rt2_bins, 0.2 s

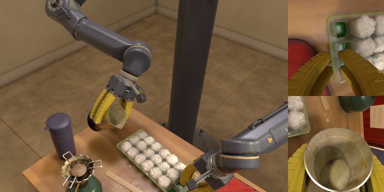R 531 -51 116, 64 -10 -76, 67 -40 62, 70. L 533 264 27, 3 -43 -90, -23 -88 41, 12. Camera 1011 404 781, -64 -41 -65, -55 84 1

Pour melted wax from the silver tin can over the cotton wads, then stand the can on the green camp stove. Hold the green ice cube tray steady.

0 130 130 127 120 129 129 116 128 128 128 128 128 128 231
